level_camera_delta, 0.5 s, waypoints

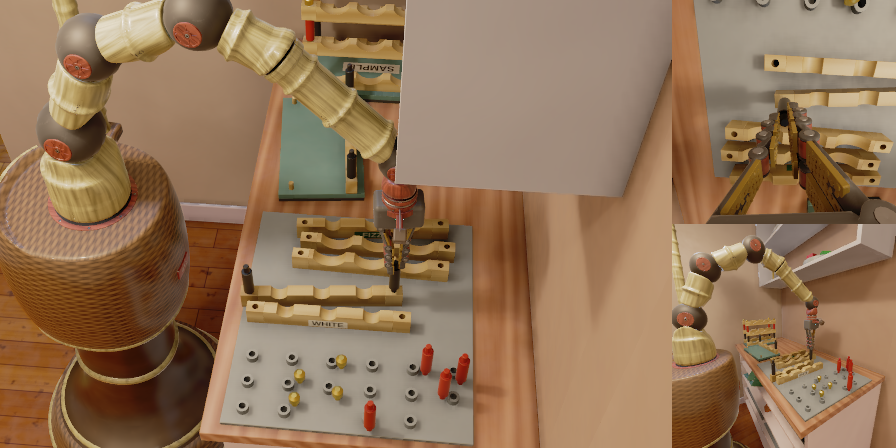R 110 1336 1062, 1 100 0, -100 1 -1, 9. Base. Camera 1484, 0 76 65, 100 1 0

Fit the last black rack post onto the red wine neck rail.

R496524501501500502491
